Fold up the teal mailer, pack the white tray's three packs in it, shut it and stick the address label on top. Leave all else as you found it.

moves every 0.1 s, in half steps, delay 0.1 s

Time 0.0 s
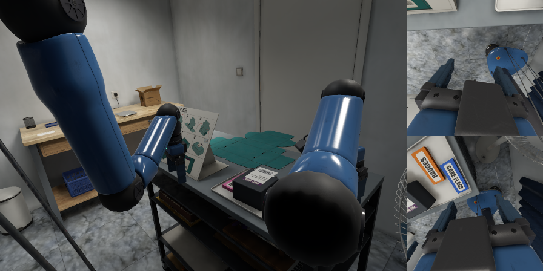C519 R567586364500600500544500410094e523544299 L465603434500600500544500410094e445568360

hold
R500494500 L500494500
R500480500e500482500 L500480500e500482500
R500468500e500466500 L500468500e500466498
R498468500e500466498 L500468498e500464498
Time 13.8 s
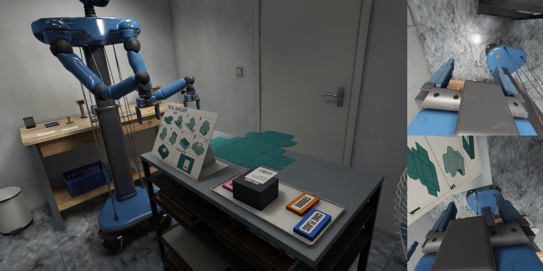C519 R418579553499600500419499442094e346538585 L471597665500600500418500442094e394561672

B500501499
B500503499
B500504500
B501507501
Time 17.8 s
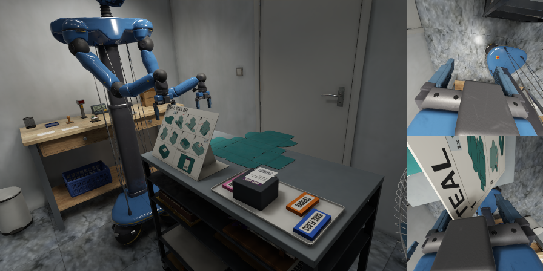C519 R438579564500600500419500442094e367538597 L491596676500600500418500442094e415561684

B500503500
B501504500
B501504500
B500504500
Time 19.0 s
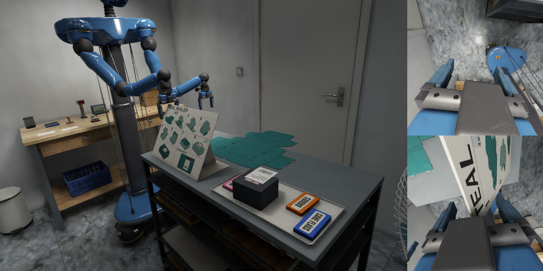C519 R443579567500600500419500442094e372538600 L496596679500600500418500442094e420561687

B500505500
B501506500
B501506500
B500505500
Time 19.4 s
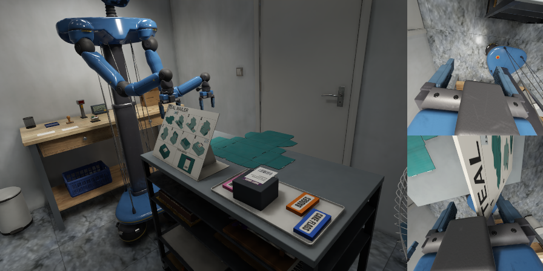C519 R445579569500600500419500442094e374538601 L498596681500600500418500442094e422561688

B500505501
B500505501
B501505500
B501504499
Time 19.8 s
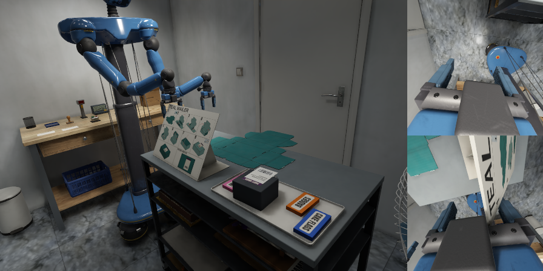C519 R447579570500600500419500442094e376538602 L500596682500600500419500442094e424561690

B500504500
B500505500
B500505500
B501504500
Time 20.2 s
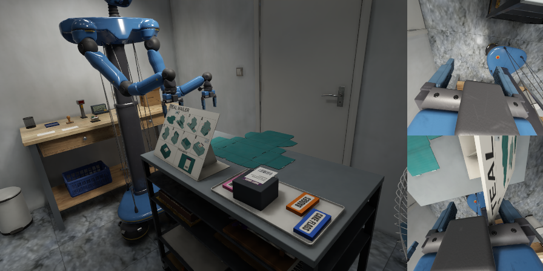C519 R449579571500600500419500442094e378538603 L502596683500600500418500442094e426561691

B501503500
B500503500
B500503500
B500503500
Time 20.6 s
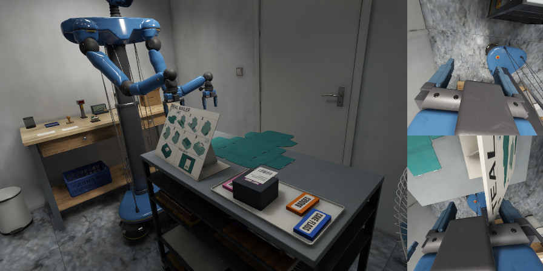C519 R451579572500600500419500442094e380538604 L504597684500600500418500442094e427561691

B500503500
hold
B500502500
hold
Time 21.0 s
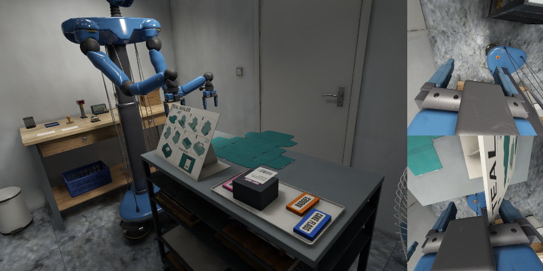C519 R451579572500600500419500442094e380538605 L504596684500600500418500442094e428561692

hold
B501501500
hold
B500502500
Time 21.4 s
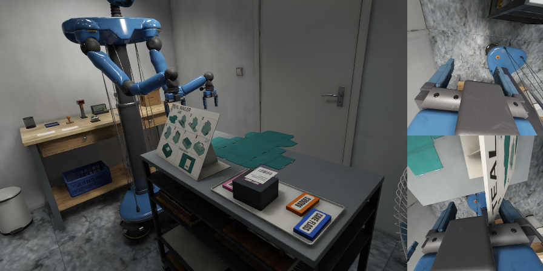C519 R452579573500600500419500442094e381538605 L505596685500600500418500442094e429561692

B500506500
B501514500
B502522501
B503529501
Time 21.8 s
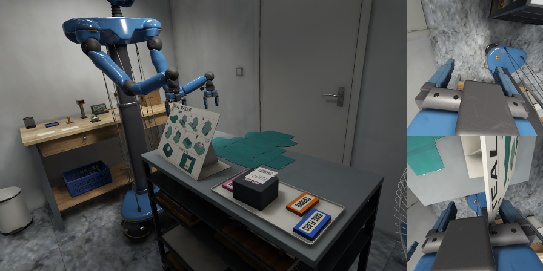C519 R454579573500600500418500442094e383538607 L507596686500600500418501442094e431561694

B503535501
B504541500
B504546500
B505549500
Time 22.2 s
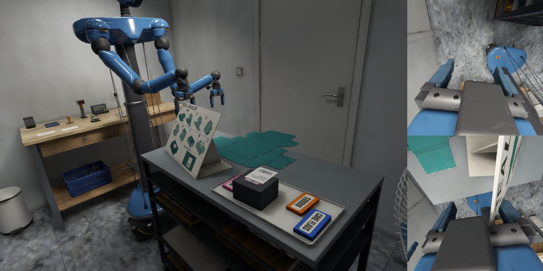C519 R468579582500600500419500442094e397538614 L520596694500600500419500442094e444561702

B505552501
B505554501
B505555500
B505554500
